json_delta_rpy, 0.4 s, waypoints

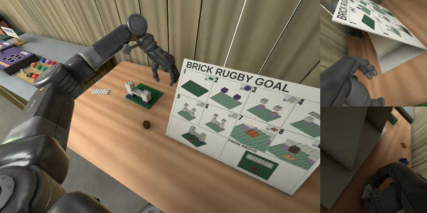R 609 -189 19, 0 -1 -100, -2 100 -1, 31, tips 15 24 124, 23 69 125, 6 71 125, -10 40 66, -22 39 59. L 549 259 132, 0 0 -100, -7 100 0, 49, tips 15 -15 124, 23 -79 125, 6 -79 125, -10 -40 66, -21 -39 59. Base. Camera 149 40 501, 55 35 -76, 46 -88 -8

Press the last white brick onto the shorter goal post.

{"right": {"position": {"x": 0.2, "y": -0.9, "z": 0.2}, "rotation": {"roll": -0.1, "pitch": -0.1, "yaw": 0.1}, "grip": 0.13, "thumb": {"thumb_x": 1.9, "thumb_y": 25.7, "thumb_z": -7.8}, "index": {"index_x": -1.8, "index_y": -12.2, "index_z": -3.8}, "middle": {"middle_x": 0.0, "middle_y": -11.4, "middle_z": -3.6}, "ring": {"ring_x": 0.0, "ring_y": 0.0, "ring_z": -2.0}, "little": {"little_x": 1.0, "little_y": 0.0, "little_z": -2.0}}, "left": {"position": {"x": 0.5, "y": -0.8, "z": -0.2}, "rotation": {"roll": -0.3, "pitch": 0.8, "yaw": 0.0}, "thumb": {"thumb_x": 0.1, "thumb_y": -0.4, "thumb_z": 0.0}, "index": {"index_x": 0.0, "index_y": 0.6, "index_z": 0.0}, "middle": {"middle_x": 0.2, "middle_y": 0.8, "middle_z": 0.0}, "little": {"little_x": 0.3, "little_y": -0.1, "little_z": 0.0}}, "base": {"forward": -0.3, "left": 0.8, "turn_left": 0.0}}
